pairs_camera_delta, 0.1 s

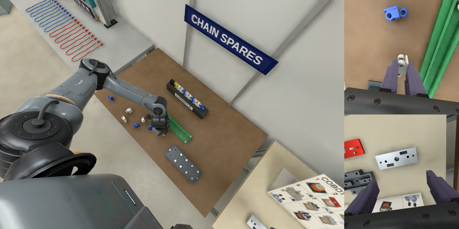R 464 535 580, 0 36 93, -68 -68 26, 94. L -61 106 869, 0 37 93, 71 -65 26, 18. Base. Head 47 69. Camera 921, 0 -36 -93

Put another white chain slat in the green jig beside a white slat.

R: position x=+0 y=+0 z=+0 | L: position x=+1 y=-50 z=+20 grip=-18 | base forward=+0 left=+0 turn_left=+0.0
